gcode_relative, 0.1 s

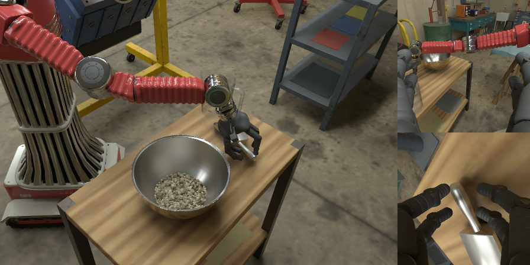R 766 -493 49, 47 -14 -87, -88 0 -47, 33, tips 18 -25 146, 18 24 147, -18 24 147, -18 -24 147. L 499 43 416, -26 -96 -7, -97 26 0, 126, tips 18 74 147, 18 -74 147, -18 -74 147, -18 74 147. Camera 513 -1221 828, 10 72 -69, 100 -8 6

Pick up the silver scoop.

T1 G91 G1 X0.8 Y1.8 Z0.1 A0.3 B0.1 C3.3 S33.4
